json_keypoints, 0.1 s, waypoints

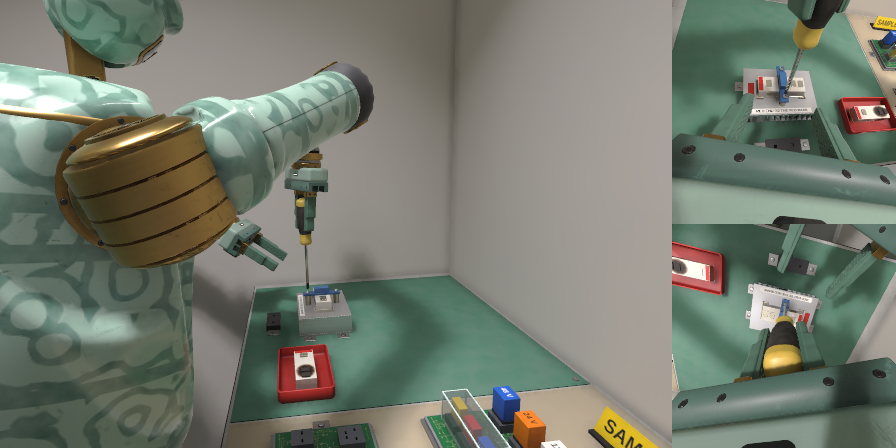R 483 110 223, -8 1 -100, 14 99 -1, 29. L 442 164 142, 55 -62 -56, -75 -67 0, 70. Base. Camera -21 -577 388, 64 74 -19, 75 -66 -3
{"right": {"points": [492.1, 108.9, 342.7, 479.3, 85.3, 223.2, 486.4, 133.9, 222.9]}, "left": {"points": [375.5, 238.4, 209.1, 408.0, 134.2, 142.0, 475.1, 194.1, 141.7]}, "base": [0.0, 0.0, 0.000]}

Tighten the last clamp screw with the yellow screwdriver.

{"right": {"points": [492.7, 109.0, 342.9, 482.0, 99.6, 223.3, 485.0, 119.7, 223.2]}, "left": {"points": [375.0, 237.5, 209.8, 407.6, 133.6, 142.1, 474.5, 193.8, 141.8]}, "base": [0.2, 0.3, 0.000]}
